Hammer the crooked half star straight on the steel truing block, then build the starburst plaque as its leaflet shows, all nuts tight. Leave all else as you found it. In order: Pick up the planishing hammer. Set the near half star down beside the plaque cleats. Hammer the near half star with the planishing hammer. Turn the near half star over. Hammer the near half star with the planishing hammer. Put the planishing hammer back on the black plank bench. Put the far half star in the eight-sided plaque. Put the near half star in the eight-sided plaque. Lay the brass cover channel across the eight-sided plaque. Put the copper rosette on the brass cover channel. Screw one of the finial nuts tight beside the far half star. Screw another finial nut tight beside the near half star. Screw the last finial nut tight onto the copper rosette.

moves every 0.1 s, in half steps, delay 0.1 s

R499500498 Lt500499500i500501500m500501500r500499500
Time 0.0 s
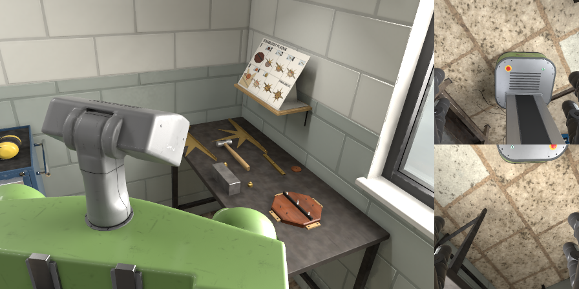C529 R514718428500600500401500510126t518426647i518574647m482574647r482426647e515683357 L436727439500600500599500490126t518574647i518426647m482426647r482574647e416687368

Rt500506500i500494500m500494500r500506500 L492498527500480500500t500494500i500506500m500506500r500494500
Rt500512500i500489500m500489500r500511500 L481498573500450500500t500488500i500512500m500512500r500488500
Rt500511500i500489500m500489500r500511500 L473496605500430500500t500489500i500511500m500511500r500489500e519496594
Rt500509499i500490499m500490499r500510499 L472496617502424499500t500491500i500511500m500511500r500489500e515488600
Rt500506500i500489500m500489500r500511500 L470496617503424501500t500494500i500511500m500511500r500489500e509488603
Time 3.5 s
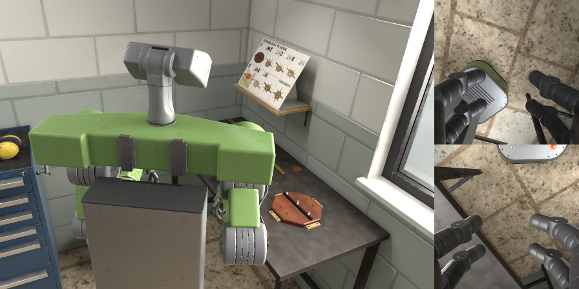C529 R520718517500600500400500508049t518467647i518533646m482533646r482467646e521683442 L432726562500600500573500569045t518530647i518470647m482470647r482531647e426685485

B566501502
B566501502
B565501502
B564500502
B562501502
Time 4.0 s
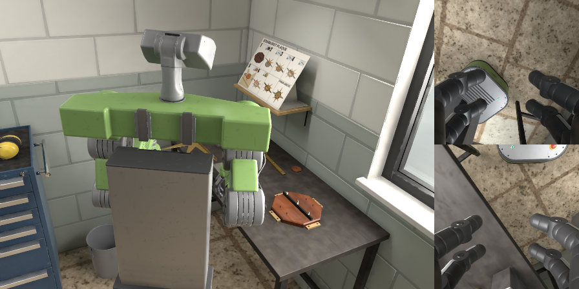C529 R522718552500600500400500507049t518467647i518533646m482533646r482467646e524683477 L434726596500600500572500569045t518530647i518470647m482470647r482531647e428685519

B562501502
B560501502
B557500502
B555500502
B552501502
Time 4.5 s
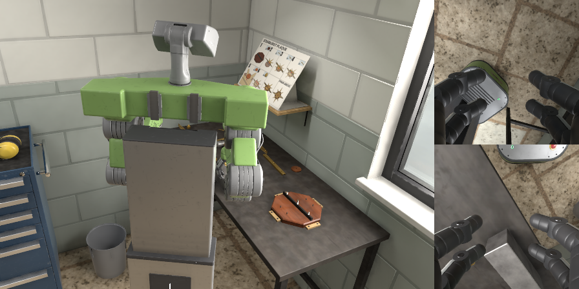C529 R523718581500600500400500507049t518467647i518533646m482533646r482467646e526683509 L435726625500600500572500570045t518530647i518470647m482470647r482531647e429685550

B549501501
B545500501
B542500501
B539501502
B535501501
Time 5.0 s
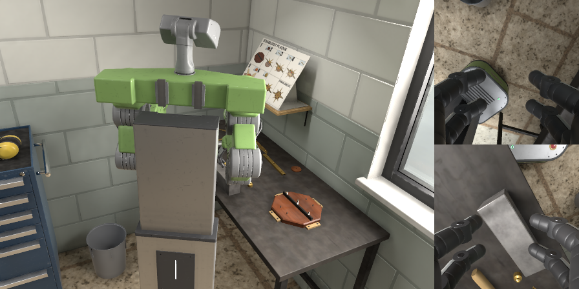C529 R524718608500600500400500506049t518467647i518533646m482533646r482467646e527683534 L435726652500600500571500570045t518530647i518470647m482470647r482531647e431685575

B531500501
B526500501
B522500501
L500498496 B517500500
B513500500
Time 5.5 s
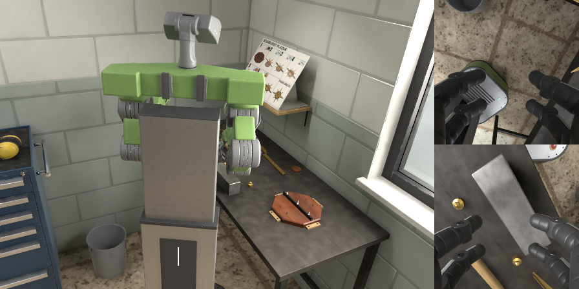C529 R524718623500600500400500506049t518467647i518533646m482533646r482467646e528683550 L436726666500600500571500570045t518530647i518470647m482470647r482531647e431685591

B508500500
hold
hold
hold
R488516533500480500500
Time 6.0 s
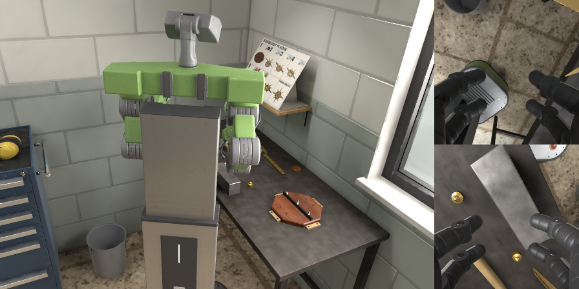C529 R525718625500600500400500506049t518467647i518533646m482533646r482467646e528683553 L436726668500600500571500570045t518530647i518470647m482470647r482531647e431685594

R481534571500462500500
R492536599503456501500
R513528606503458501500
R529524603503460501500e502500591
R538526595504464500500e506494580
